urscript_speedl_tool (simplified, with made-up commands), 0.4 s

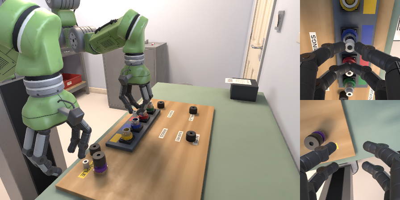R -186 266 314, 0 100 0, -56 0 -83, 40, tips 18 -28 147, 18 28 147, -18 28 147, -18 -28 146. L -50 277 563, 0 100 0, -93 0 37, 10, tips 18 13 147, 18 -14 147, -18 -5 144, -18 7 144. Base. Camera 374, -1 40 91, 100 2 0

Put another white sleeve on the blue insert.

right: speedl(in_tool([0.000, 0.000, 0.000, 0.00, 0.00, 0.00]), a=5)
right: rq_move(175)
right: set_thumb([0.000, 0.000, 0.000])
right: set_index([0.000, 0.000, 0.000])
right: set_middle([0.000, 0.000, 0.000])
right: set_ring([0.000, 0.000, 0.000])
left: speedl(in_tool([0.000, 0.000, 0.033, 0.00, 0.00, 0.00]), a=5)
left: rq_move(255)
left: set_thumb([0.000, 0.010, 0.003])
left: set_index([0.000, -0.012, 0.004])
left: set_middle([0.000, -0.014, 0.003])
left: set_ring([0.000, 0.011, 0.005])
set_base([0.000, 0.000, 0.000])
